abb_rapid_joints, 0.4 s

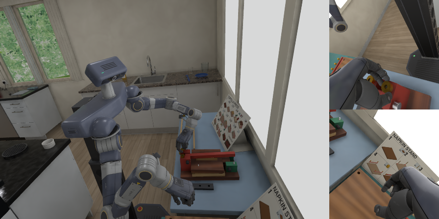R joints 73 45 -41 115 55 -105 -6, 415 -359 242, 0 0 -100, 98 17 0, 18, tips 15 24 125, 16 69 125, 7 44 74, -10 40 66, -22 39 59. L joints 40 70 -87 90 106 -88 -83, 380 93 140, 0 0 -100, 67 74 0, 21, tips 14 -31 124, 24 -68 126, 6 -65 125, -10 -41 58, -22 -40 52. Torso joints 658. Base. Camera 487 -846 887, -18 88 -43, 98 13 -13
T_ROB_R: MoveAbsJ [73.0,45.3,-40.9,115.2,54.7,-105.0,-6.3], vmax, fine, tool0;
T_ROB_R: g_MoveTo 17.8;
T_ROB_R: Set_thumb [15.0,23.6,124.8];
T_ROB_R: Set_index [15.6,69.1,125.4];
T_ROB_R: Set_middle [6.6,43.7,73.8];
T_ROB_R: Set_ring [-9.9,40.0,65.7];
T_ROB_R: Set_little [-21.6,39.1,59.0];
T_ROB_L: MoveAbsJ [40.1,70.0,-86.7,90.4,106.5,-88.2,-82.6], vmax, fine, tool0;
T_ROB_L: g_MoveTo 20.9;
T_ROB_L: Set_thumb [14.0,-30.7,123.8];
T_ROB_L: Set_index [23.6,-67.9,126.0];
T_ROB_L: Set_middle [6.0,-65.2,124.6];
T_ROB_L: Set_ring [-9.8,-40.7,57.7];
T_ROB_L: Set_little [-22.1,-40.2,52.4];
Set_torso [657.9];
Set_base [0.0,0.0,0.0];

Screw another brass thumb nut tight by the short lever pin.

T_ROB_R: MoveAbsJ [73.0,45.3,-41.0,115.2,54.6,-104.9,-6.4], vmax, fine, tool0;
T_ROB_R: g_MoveTo 17.7;
T_ROB_R: Set_thumb [15.2,22.8,124.8];
T_ROB_R: Set_index [15.5,69.0,125.4];
T_ROB_R: Set_middle [6.5,43.9,73.9];
T_ROB_R: Set_ring [-9.9,39.9,65.7];
T_ROB_R: Set_little [-21.4,39.1,59.0];
T_ROB_L: MoveAbsJ [58.7,65.9,-92.8,111.4,85.6,-64.3,-32.7], vmax, fine, tool0;
T_ROB_L: g_MoveTo 17.6;
T_ROB_L: Set_thumb [14.2,-33.6,122.9];
T_ROB_L: Set_index [23.6,-67.8,125.9];
T_ROB_L: Set_middle [5.2,-64.5,124.0];
T_ROB_L: Set_ring [-10.1,-41.4,57.0];
T_ROB_L: Set_little [-21.8,-40.2,52.5];
Set_base [0.0,0.1,0.0];
